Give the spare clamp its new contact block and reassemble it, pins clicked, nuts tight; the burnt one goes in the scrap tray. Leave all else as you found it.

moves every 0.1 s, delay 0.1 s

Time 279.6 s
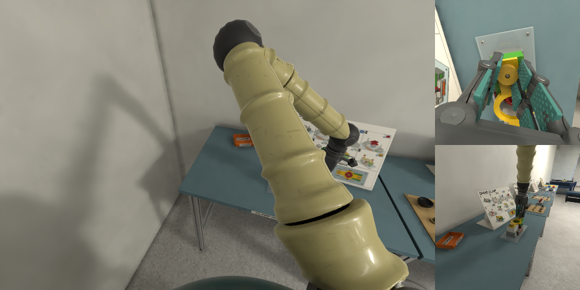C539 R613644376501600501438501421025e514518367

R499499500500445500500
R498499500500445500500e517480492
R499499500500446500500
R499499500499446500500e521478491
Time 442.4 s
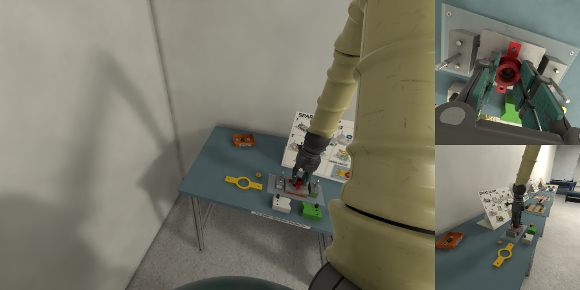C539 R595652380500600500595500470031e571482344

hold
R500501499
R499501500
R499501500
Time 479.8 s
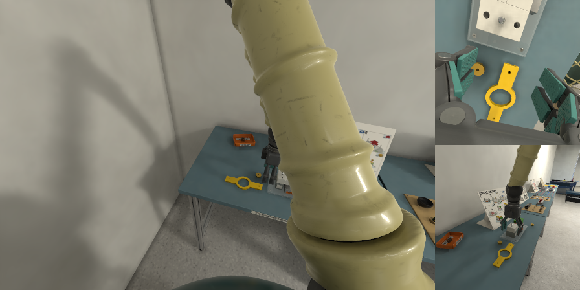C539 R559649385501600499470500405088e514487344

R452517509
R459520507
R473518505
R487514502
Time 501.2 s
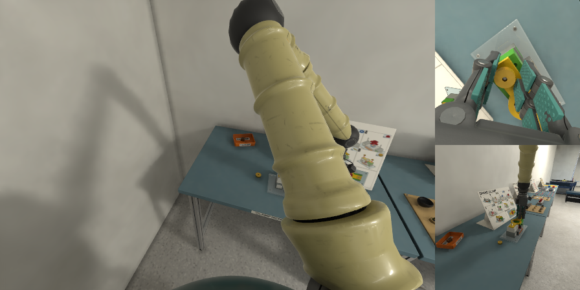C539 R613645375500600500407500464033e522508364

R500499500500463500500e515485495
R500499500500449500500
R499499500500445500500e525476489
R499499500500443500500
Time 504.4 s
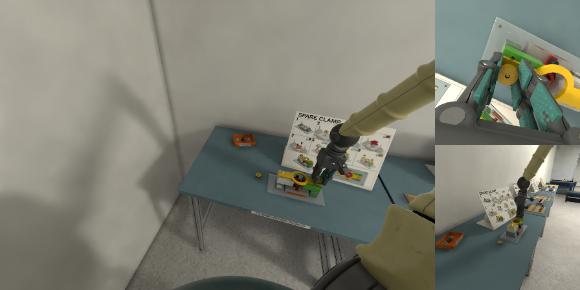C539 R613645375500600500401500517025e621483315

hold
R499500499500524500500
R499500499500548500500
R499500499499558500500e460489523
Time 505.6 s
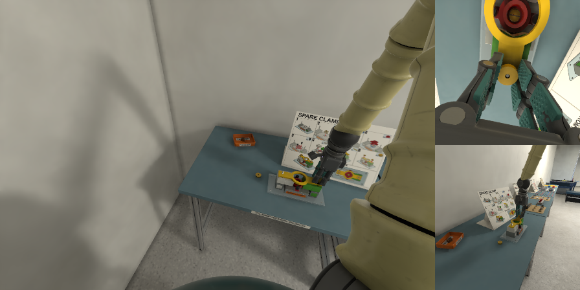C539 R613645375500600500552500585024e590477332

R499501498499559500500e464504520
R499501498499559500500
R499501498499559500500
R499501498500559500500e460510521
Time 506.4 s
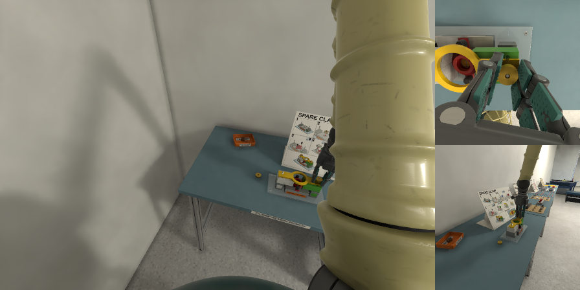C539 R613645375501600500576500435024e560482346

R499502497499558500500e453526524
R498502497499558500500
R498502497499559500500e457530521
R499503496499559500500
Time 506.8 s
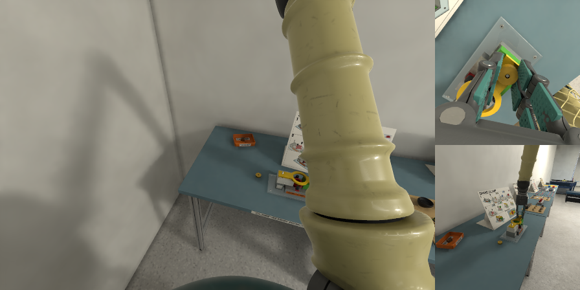C539 R613644375500600500501500400024e542491355

R499503496499559500500e464531518
R499503496499558500500e467531516
R498503496499554500510e472528513
R498503496499535500508
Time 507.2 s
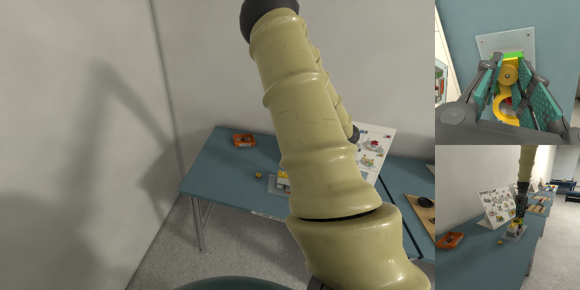C539 R613644375500600501426500433024e528503361

R499503496499514500500
hold
R500500500499498499500
R499499500500480499500
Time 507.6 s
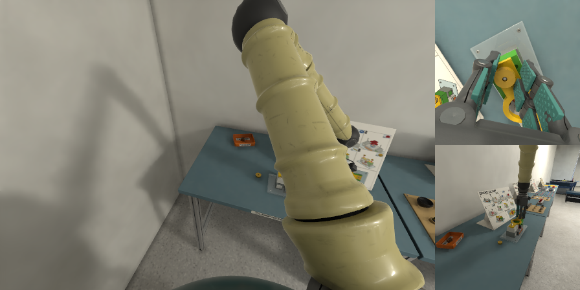C539 R613645375500600500413500450032e524507364

R499499500500460500500e517483493
R500500499500448501500
R499500500500444501500e527476488
R498499500500443500500
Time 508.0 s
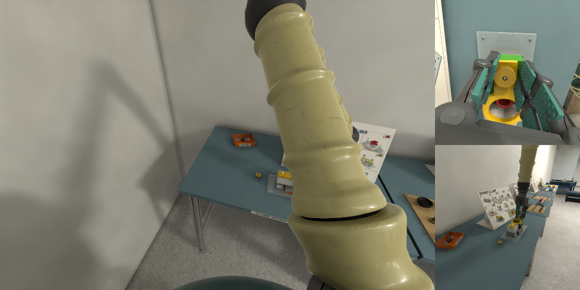C539 R613645375500600500457500410033e530501361

R498499500500442500500
R500499500500441500500e539474483
R500499500500441500500
R499499500500440500500
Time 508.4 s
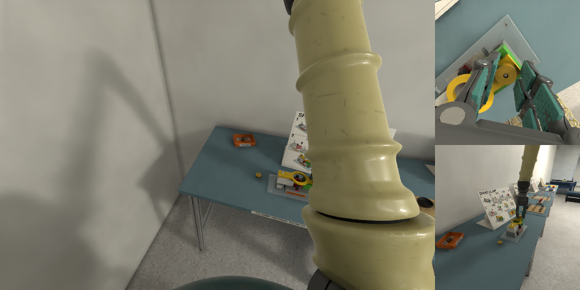C539 R613645375500600500541500409032e545490354

R499499500500441500500
R500498500500441500500
R500499501500441500500e535488482
R500499501500441499500
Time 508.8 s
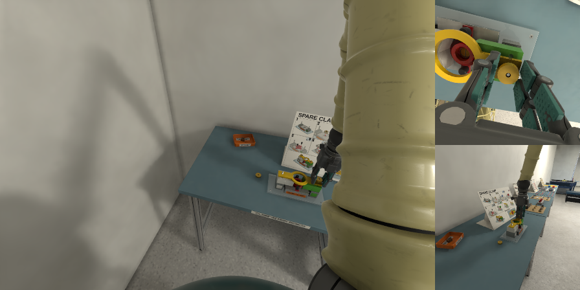C539 R613645375500600500597500474032e564481345

R499499500500441499500
R499499500500442500500
R500499499500442500500
R500500500500441499500
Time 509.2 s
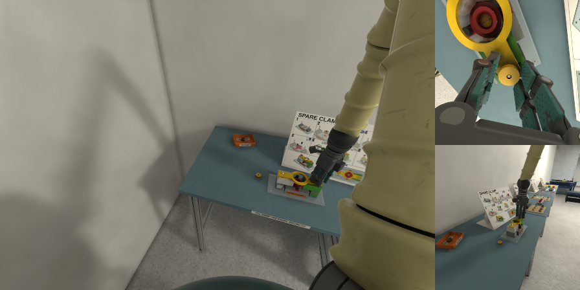C539 R613645375500600500581500558032e579478338

R499500500500441499500
R499499500500442500500e527500486
R500499500500442500500
R500499499500441499500
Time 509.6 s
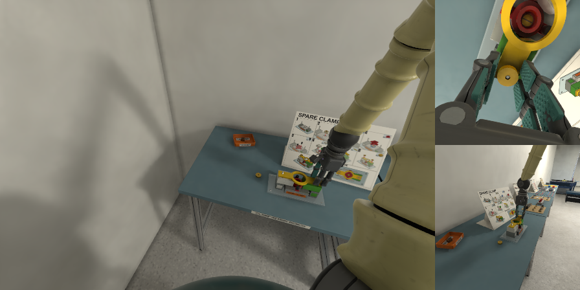C539 R613645375500600500507500600032e593477331

R500499500500441499500
R499499500499442499500
R499500500500442500500
R500500500500441500500
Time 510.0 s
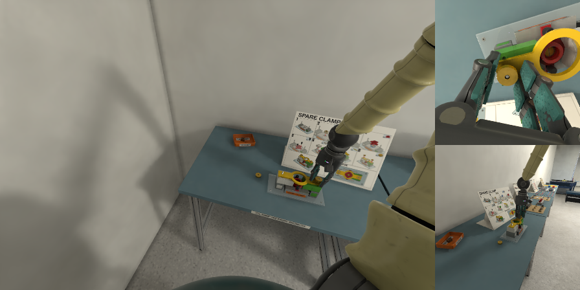C539 R613645375501600500427501568032e606479324

R501499499500442500489e537511479
R500499500500457499500
R499499500500480499500
hold
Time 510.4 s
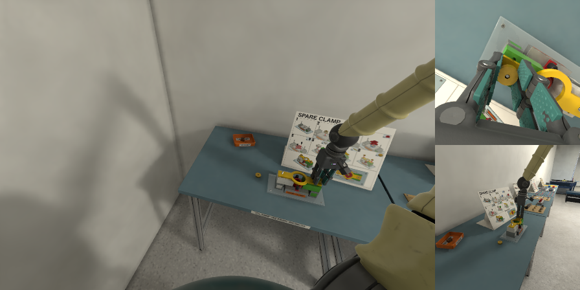C539 R613645375500600500400500503025e620483316

hold
R499500500500501500495
hold
hold
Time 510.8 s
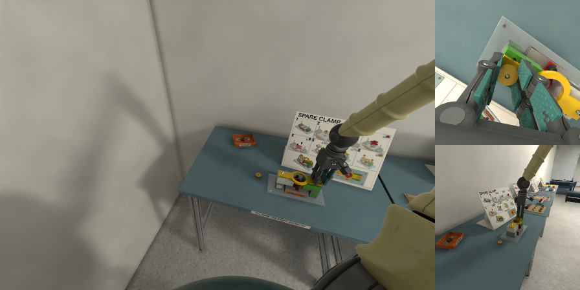C539 R613645375500600500400500503025e621483316

R499500499500524500500
R499500499500549500500
R499500499500559500500
R499500499500559500500
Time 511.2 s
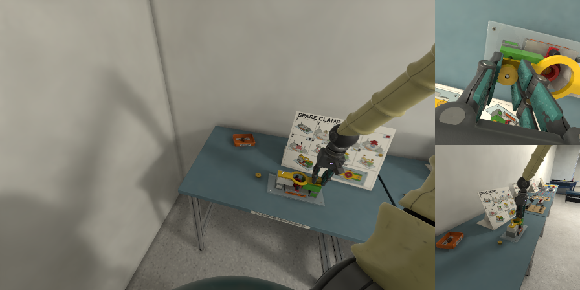C539 R613645375500600500412500547024e615481319

R499500499500559500500
R499500499500559500500
R499500499500560500500e465496519
R499500499500560500500
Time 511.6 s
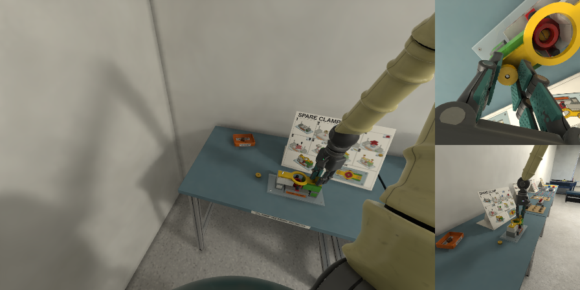C539 R613645375500600500480500598024e601478326

R499501499500559500500
R499501498500559500500
R499501498500559500500e465502518
R499501498499559500500
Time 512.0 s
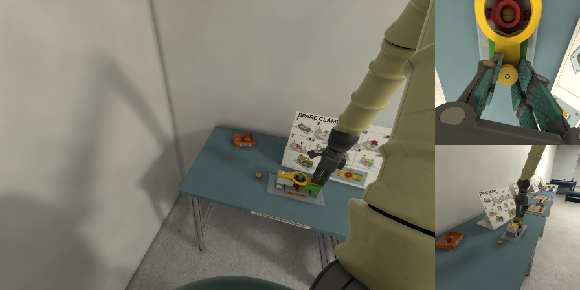C539 R613645375500600501563500578024e588477333

R499501498499559500500
R499501498499559500500
R499501498499559500500e461510521
R499501497499559500500e458512522
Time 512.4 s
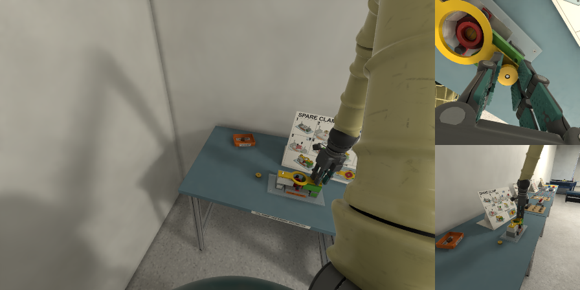C539 R613645375500600500600500501024e573479340

R498501497499559500500e456516523
R498502497499559500500e453519524
R498502497499559500500e452523525
R498502497499559500500e453526524
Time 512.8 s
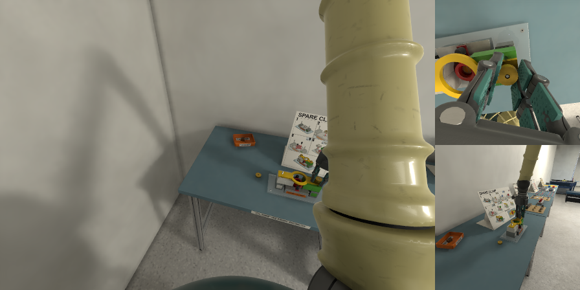C539 R613645375500600500565500424024e556484348

R498502497499559500500e454529523
R498502496499559500500
R498502496499558500500e461531519
R498503496499557500500e465531517
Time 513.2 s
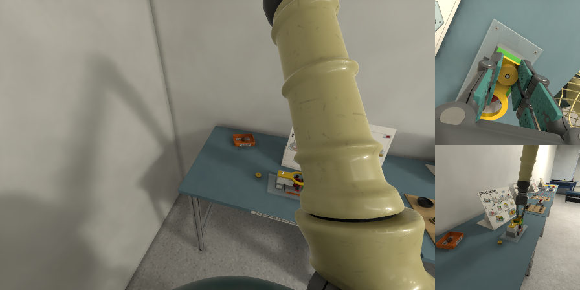C539 R613645375500600501483501401024e538495357

R498503496499556500500e470529515
R498503496499554500510e474527513
R498503496499538500508e482520509
R499502497499517500500
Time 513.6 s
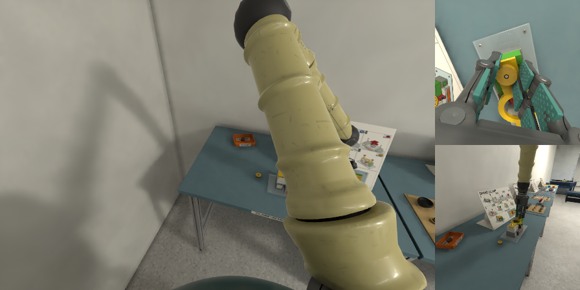C539 R613645375500600500418501443034e525506363

hold
R500500499499499500500
R500500499500483500500
R500500499500462500500e516485494
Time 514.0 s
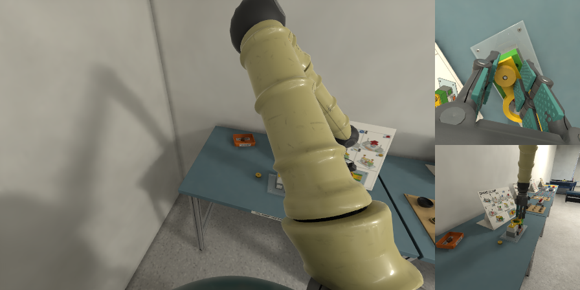C539 R613645375500600500415500447033e523508364

R500500499500449500500
R500500500500444500500e525477489
R499500500500443500500
R499500500500442500500
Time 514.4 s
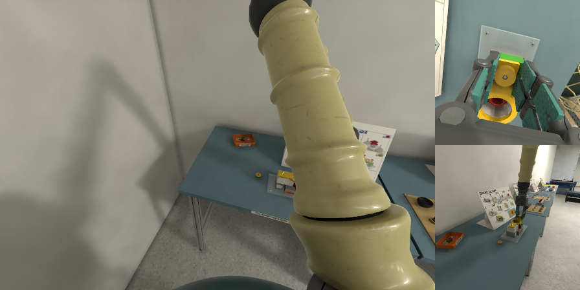C539 R613645375500600500474500403033e532500360

R499500500500441500500
R499499499499441500500e537476482
R499499500500440500500e537479482
R499499501500440500500
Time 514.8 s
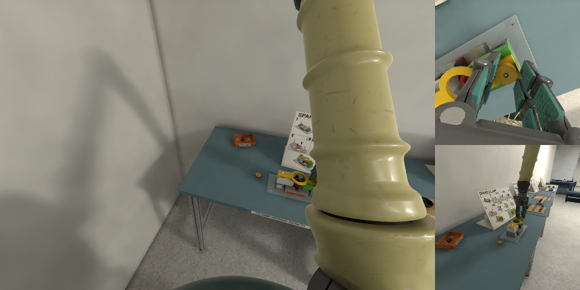C539 R613645374500600499558500418033e548489353

R500499500500441499500
R500499500500442499500
R500499500500442500500
R499499501500441500500
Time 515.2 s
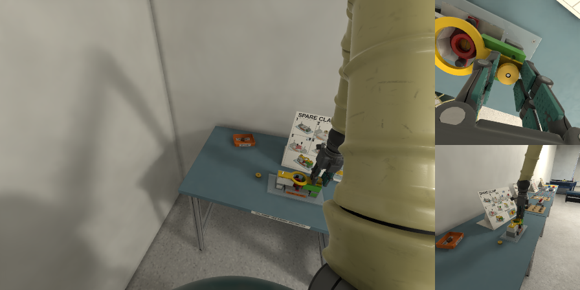C539 R613646375501600500600499493033e566481345

R500499500500441500500e534493482
R500499500500441500500
R499499500500441500500
R499499500500442500500
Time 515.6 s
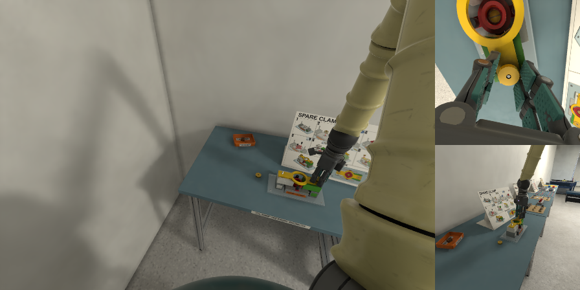C539 R613645375500600500568500573033e582478336

R500499500500442499500e527499486
R500500500500442499500
R499500499500441500500
R499499499500441500500e530503483
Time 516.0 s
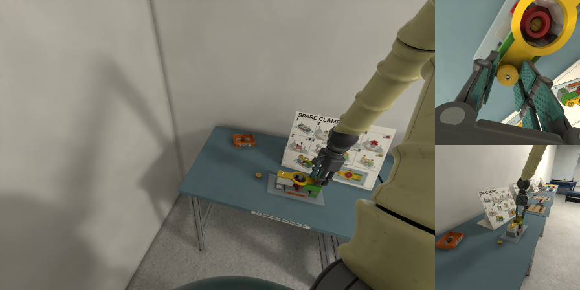C539 R613646375501600500487500599033e595478330

R500499499500442500500
R499499500500442499500
R499499500500441499500
R500500500500441499500e537511480
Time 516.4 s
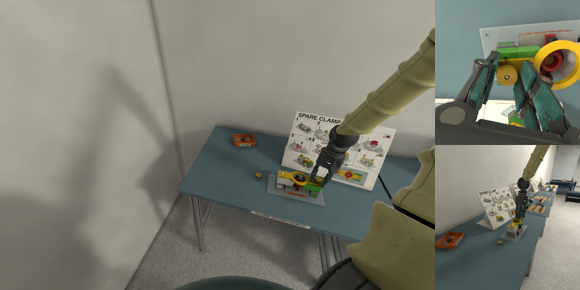C539 R613645374500600500415500553033e609479322

R501500500500453500489
R500500500500476500500
hold
hold
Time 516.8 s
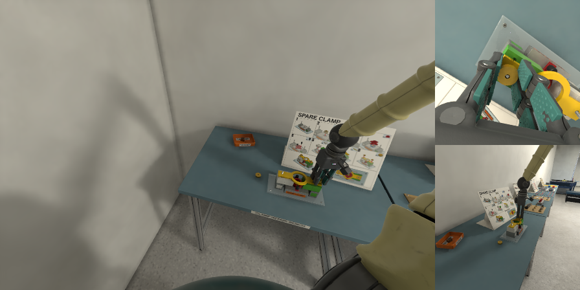C539 R613645375500600500400500501025e621483315

hold
R499499499500500500495
hold
hold
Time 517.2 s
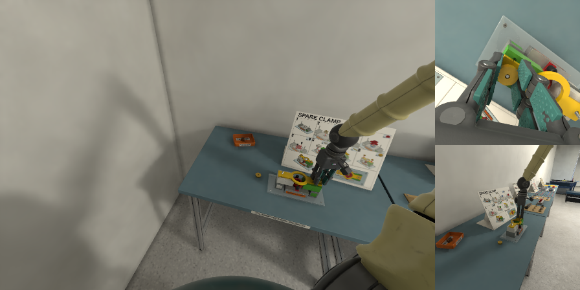C539 R613645375500600500400500500024e622483315

R499499499500525500500
R499499499500550500500e464488521
R498500499499559500500
R499500499500560500500
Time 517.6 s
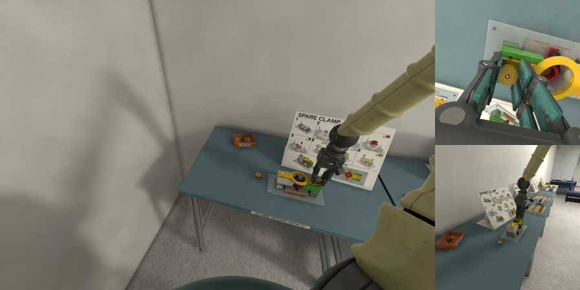C539 R613646375500600500411500545024e615481319

R499500499500560500500e461493521
R499500499500560500500
R499500499499559500500
R499500499499559500500e466498519
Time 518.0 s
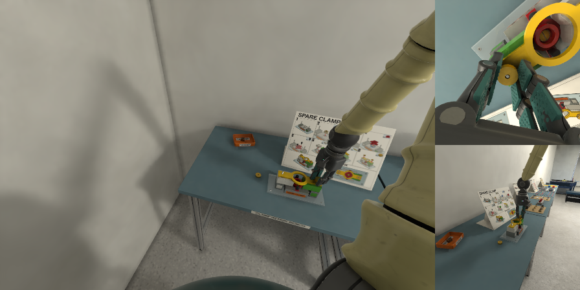C539 R613645375500600500478500598024e600478327

R499500498500560500500
R499500498500560500500
R499500498500560500500e465503518
R499501498499559500500
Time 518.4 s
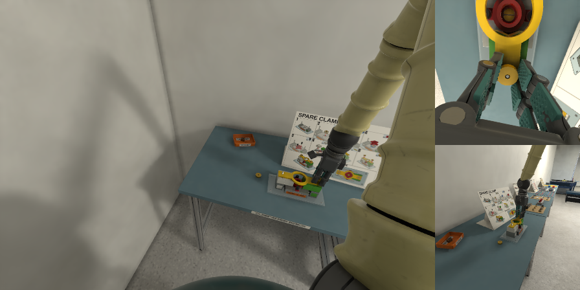C539 R613645375500600500562500579024e588477333

R499501498499559500500
R499501498499560500500
R499501498499560500500e459510522
R499501498499559500500
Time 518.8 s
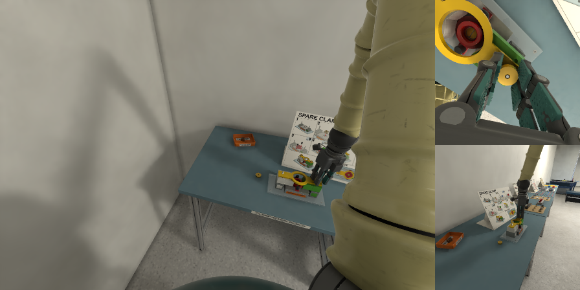C539 R613645375500600500600500502024e573479341

R498501497499559500500e455516523
R499501497499560500500e452520524
R499502497499560500500e451524525
R498502497499559500500
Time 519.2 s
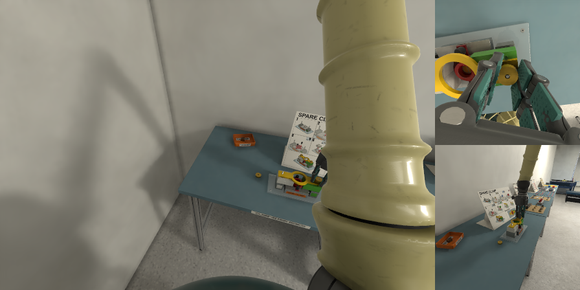C539 R613645375500600500565500424024e555485349

R498502497499559500500e454529523
R499502496499559500500
R498502496499559500500e461531519
R499502496499558500500e464531517
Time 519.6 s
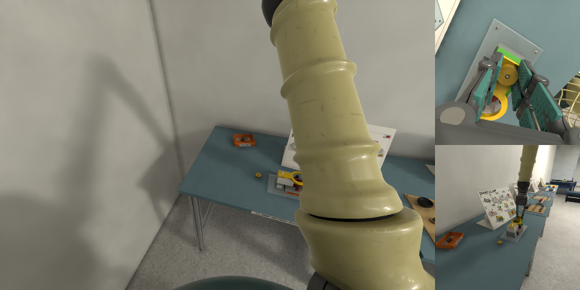C539 R613645375500600501484501401024e538495357

R498502496499556500500e469530514
R498502496499554500510e474527512
R498503496499538500508
R499502497499516500500
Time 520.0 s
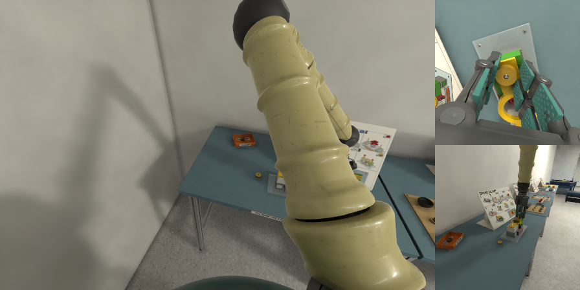C539 R613645375500600501418501443034e525506363

R500501499499487500500
R500501499499462500500e514487495
R500501499499449500500
R500501500500445500500e525479490
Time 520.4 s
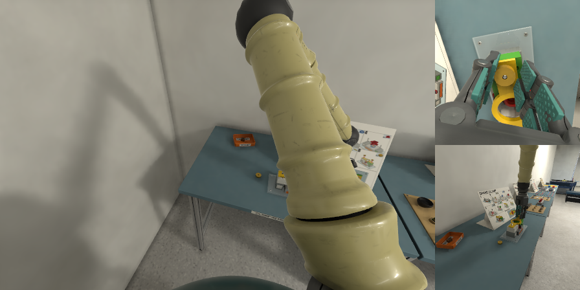C539 R613645375500600500437500422033e526505363

R499501500500443500500
R499501500500442500500
R498500500500442500500e536475484
R499500499500442500500
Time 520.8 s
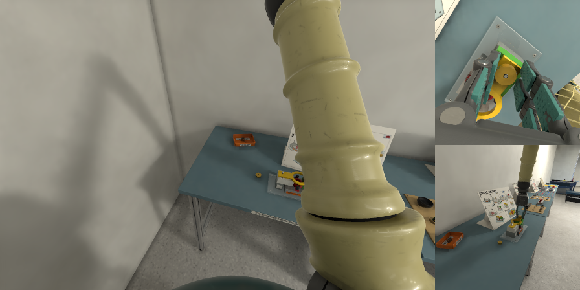C539 R613645375500600500516500401033e539495357

R499500500499442499500
R500500500500442499500
R500500500500442500500e541483481
R500500500500443500500
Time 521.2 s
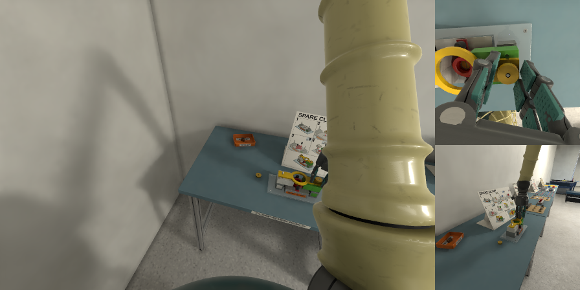C539 R613646374500600500585500448033e556485349

R499500501500443499500
R499500500500443499500
R500500499500443500500
R501499500500443500500e531495484
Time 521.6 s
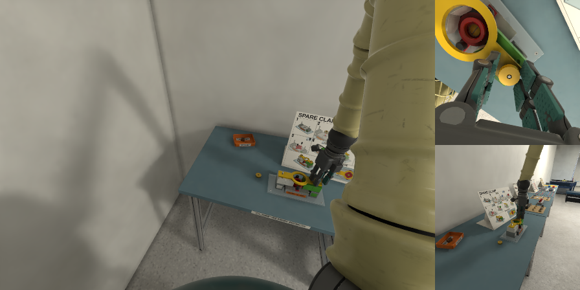C539 R613646375500600500595500531032e573480341

R500499500500443500500
R499499500500443499500
R499499500500443499500
R500499500500443500500
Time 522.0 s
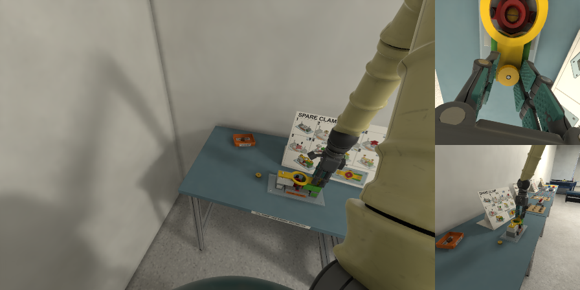C539 R613646374500600500539500592032e586478334

R500500500500443500500
R500500500500443499500e527502486
R499499500500456499478
R499499500500479500500
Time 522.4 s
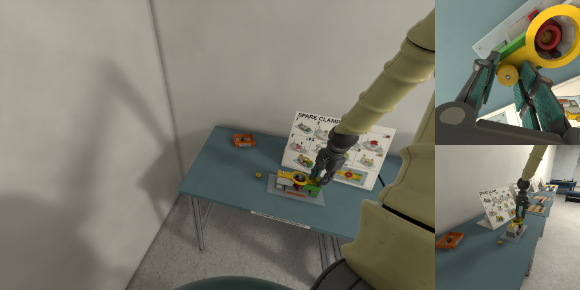C539 R613646375501600500457500590032e599478328

hold
hold
hold
hold
R499500499500522500500
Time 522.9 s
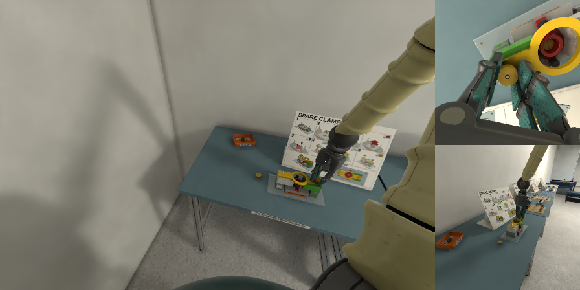C539 R613646375500600500448500586024e602478326

R499500499500544500500e474498514
R499500500500553500500
R499500499500554500500
R499500499500553500500
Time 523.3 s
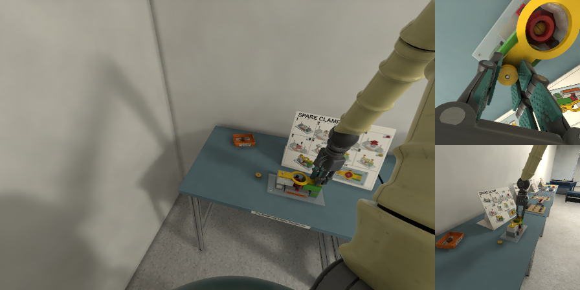C539 R613645375500600500497500600024e595478330

R499500499500553500500e470501516
R499500499500554500500
R499501498500554500500
R499501498500553500500e467505517
